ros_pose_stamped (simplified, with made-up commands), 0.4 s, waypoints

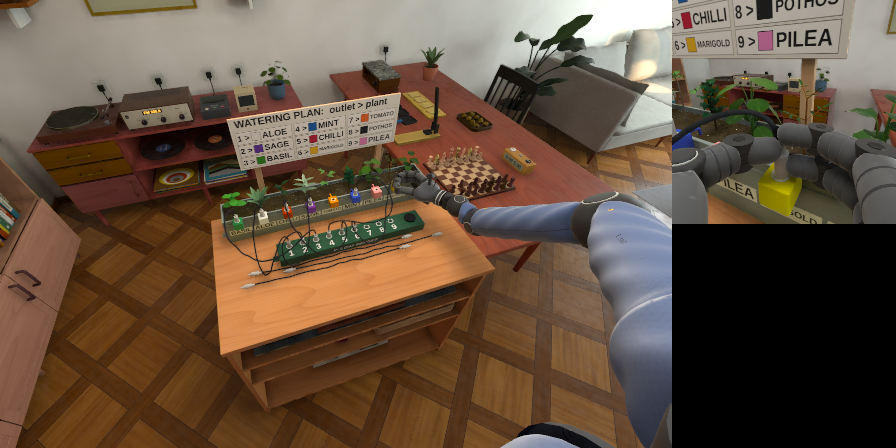R 1059 -399 157, 81 57 -10, 57 -82 -6, 0, tips 0 -14 159, 15 3 160, -15 12 161. Base. Camera 135 -19 920, 68 -10 -73, -14 -99 0
pose: {position: {x: 1.0586, y: -0.3992, z: 0.1568}, orientation: {x: -0.712, y: -0.203, z: -0.634, w: 0.222}}
gripper: {position: 0.0000}
thumb: {thumb_x: 0.0000, thumb_y: -0.0138, thumb_z: 0.1586}
index: {index_x: 0.0152, index_y: 0.0034, index_z: 0.1603}
middle: {middle_x: -0.0152, middle_y: 0.0122, middle_z: 0.1606}
base: {forward: 0.0000, left: 0.0000, turn_left: 0.000}

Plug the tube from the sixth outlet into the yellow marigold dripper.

pose: {position: {x: 1.0459, y: -0.4086, z: 0.1574}, orientation: {x: -0.713, y: -0.204, z: -0.633, w: 0.222}}
gripper: {position: 0.0216}
thumb: {thumb_x: 0.0000, thumb_y: -0.0240, thumb_z: 0.1590}
index: {index_x: 0.0152, index_y: 0.0227, index_z: 0.1597}
middle: {middle_x: -0.0152, middle_y: 0.0225, middle_z: 0.1601}
base: {forward: 0.0007, left: 0.0006, turn_left: 0.000}
